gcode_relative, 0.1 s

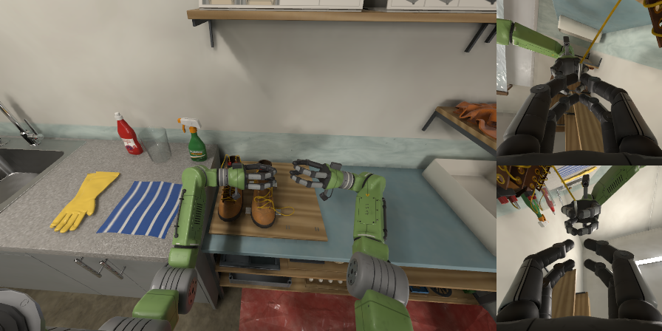R 579 -121 298, 7 99 14, -96 3 28, 14, tips 18 -15 147, 18 15 147, -18 15 146, -18 -15 147. L 577 -42 271, 16 -99 -5, 95 17 -26, 1, tips 19 8 147, 18 -9 148, -18 -6 147, -18 6 147. Base. Camera 116 13 727, 74 4 -67, 6 -100 1

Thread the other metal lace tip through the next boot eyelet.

T1 G91 G1 X-1.1 Y9.0 Z-2.1 A1.8 B2.0 C0.3 S14.1
T2 G91 G1 X0.5 Y3.4 Z5.6 A-3.8 B1.9 C-0.5 S0.0
T2 M100 (thumb) 0.0 1.0 0.9
